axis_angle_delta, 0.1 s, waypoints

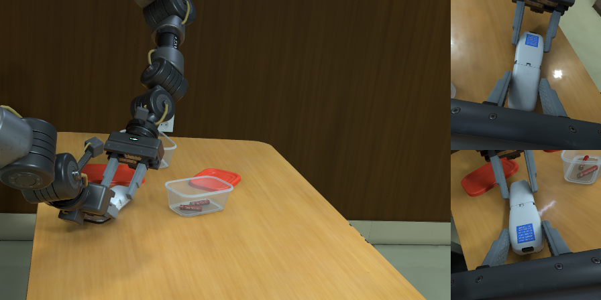R 361 -64 18, 0 84 -54, 100 0 0, 53. L 361 26 28, 0 -77 -64, -100 0 0, 46. Camera 825 -1073 474, -22 94 -28, 96 26 11

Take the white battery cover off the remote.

right position: 0.0 0.0 -0.9; rotation: -0.27 0.04 -0.96 1.0; gripper: 4.3
left position: 0.0 0.0 0.1; rotation: 0.48 0.75 0.45 0.6; gripper: 3.6
